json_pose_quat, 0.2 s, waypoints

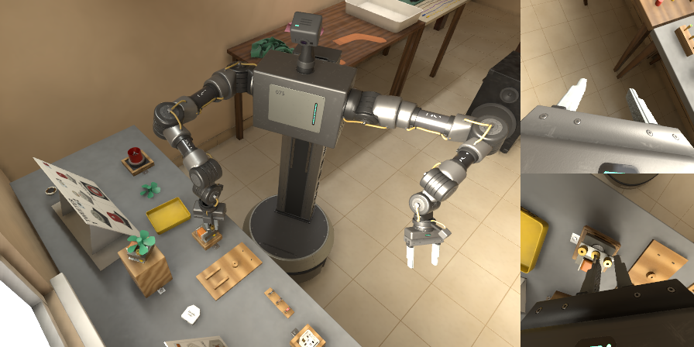R 553 -161 90, 0 0 -100, -27 96 0, 24. L 447 573 156, 50 29 -82, 50 -87 0, 73. Base. Camera 1199 288 1216, -63 -25 -73, -38 92 1
{"right": {"position": [0.553, -0.161, 0.090], "rotation": [0.000, -0.134, 0.991, -0.001], "gripper": 0.024}, "left": {"position": [0.447, 0.573, 0.156], "rotation": [0.079, -0.921, -0.247, -0.290], "gripper": 0.073}, "base": [0.000, 0.000, 0.000]}

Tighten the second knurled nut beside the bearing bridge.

{"right": {"rotation": [0.000, -0.136, 0.991, 0.000]}}
